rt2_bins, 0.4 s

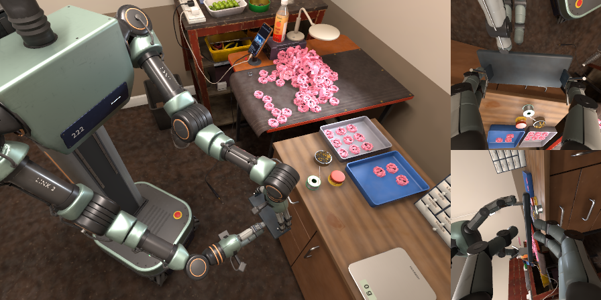R 609 52 773, 49 87 -8, -19 1 -98, 25, tips 0 -22 145, 12 21 146, -12 21 146. L 619 119 800, -4 15 -99, -86 50 11, 126, tips 0 76 145, 12 -73 146, -12 -73 146. Camera 671 -288 1605, -30 54 -79, 88 47 -1

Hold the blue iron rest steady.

0 141 150 123 132 126 126 226 128 130 128 128 126 128 128 126 128 128 128 128 128 128 128 20 128 128 128 128 128 128 128 128 128
